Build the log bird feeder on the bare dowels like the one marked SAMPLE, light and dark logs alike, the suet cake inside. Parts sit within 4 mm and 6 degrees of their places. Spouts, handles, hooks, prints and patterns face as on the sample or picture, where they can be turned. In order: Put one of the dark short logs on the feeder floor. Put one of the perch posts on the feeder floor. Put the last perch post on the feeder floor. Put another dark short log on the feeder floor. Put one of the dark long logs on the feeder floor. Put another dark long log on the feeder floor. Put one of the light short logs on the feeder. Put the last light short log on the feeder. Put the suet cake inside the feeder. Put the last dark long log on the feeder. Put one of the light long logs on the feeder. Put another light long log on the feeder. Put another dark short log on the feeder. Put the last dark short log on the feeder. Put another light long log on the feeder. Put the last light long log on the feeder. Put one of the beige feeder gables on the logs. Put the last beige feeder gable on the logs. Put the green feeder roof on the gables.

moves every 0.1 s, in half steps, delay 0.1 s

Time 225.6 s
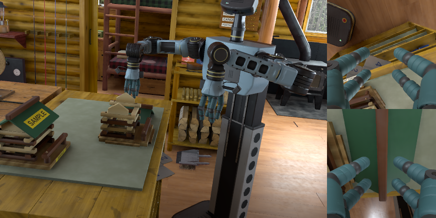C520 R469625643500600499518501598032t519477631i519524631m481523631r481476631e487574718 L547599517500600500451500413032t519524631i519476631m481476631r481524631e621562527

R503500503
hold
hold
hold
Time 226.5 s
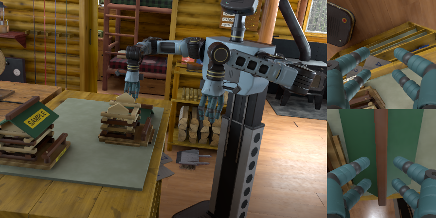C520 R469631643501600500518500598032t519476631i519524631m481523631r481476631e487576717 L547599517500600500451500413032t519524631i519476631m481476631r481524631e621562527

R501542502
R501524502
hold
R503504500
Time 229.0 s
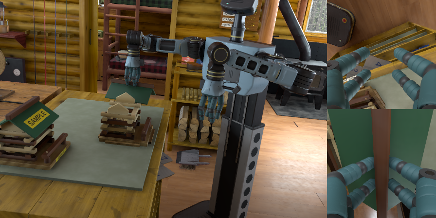C520 R468603641500600500523500597013t519486629i519515630m481515630r481486630e485570713 L547599517500600500451500413032t519524631i519476631m481476631r481524631e621563527

R498376450500540500500e479436427
R499398442500546500500e484432427
R498424437500550500500e491430432
R496442436500552500500e496434436
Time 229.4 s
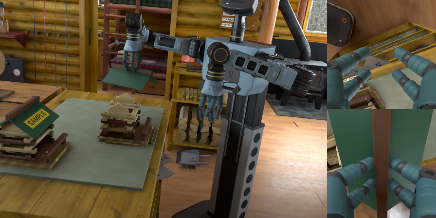C520 R467585631501600500548500588013t519486629i519515630m481515630r481486630e482560702 L547599517500600500451500413032t519524631i519476631m481476631r481524631e621564527

R495462437501554502500e501440442
R495476437500554503500e504444442
R495486437500554503500e507448442
R495494437498554501500
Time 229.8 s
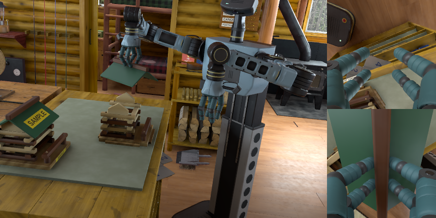C520 R466582622500600500569499573013t519486629i519515630m481515630r481486630e482551693 L547599517500600500451500413032t519524631i519476631m481476631r481524631e621563527

R495500437498552501500
R495508437498552501500
R495514437498552501500
R495520437498552501500
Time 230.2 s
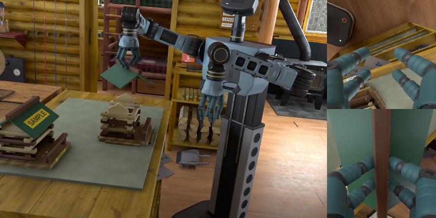C520 R465583610500600500588500547013t519486629i519515630m481515630r481486630e482548683 L547599517500600500451500413032t519524631i519476631m481476631r481524631e621563527

R496524436498552501500
R496530436498552501500m500472484
R496536436498554501500
R495542437500554500500
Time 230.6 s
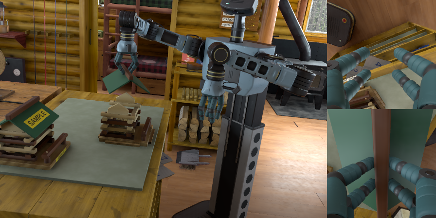C520 R464588600500600500598500520013t519486629i519515630m481515630r481486630e483548674 L547599517500600500451500413032t519524631i519476631m481476631r481524631e621563527

R495548440500552500500
R496556444498548501500
R499554457498536501500
R498550473498524501500
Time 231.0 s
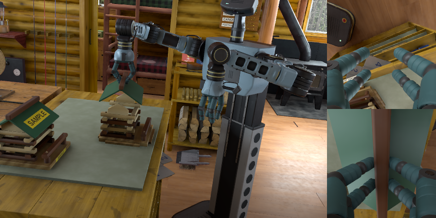C520 R463595592500600501600500497013t519486629i519515630m481515630r481486630e485551664 L547599517500600500451500413032t519524631i519476631m481476631r481524631e621563527

R500534487
hold
hold
hold
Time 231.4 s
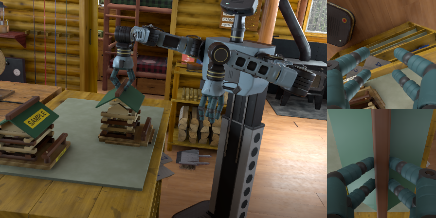C520 R462600590500600500600500492013t519486629i519515630m481515630r481486630e485553663 L547599517500600500451500413032t519524631i519476631m481476631r481524631e621563527

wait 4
R502496506
hold
hold
R501498504
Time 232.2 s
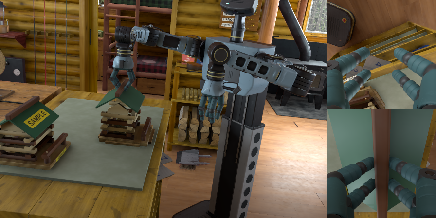C520 R462600590500600500600500492013t519486629i519515630m481515630r481486630e485553663 L547599517500600500451500413032t519524631i519476631m481476631r481524631e621563527

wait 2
R504512502
R506526501498502501500
R506538501
R503544500
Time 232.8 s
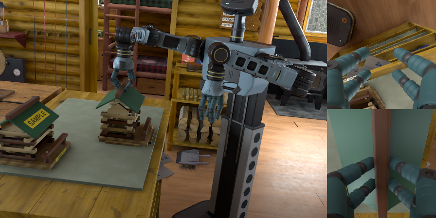C520 R463602590500600500600500492013t519486629i519515630m481515630r481486630e485554664 L547599517500600500451500413032t519524631i519476631m481476631r481524631e621563527

R501536502t500516493
R501526502
R503514503
hold
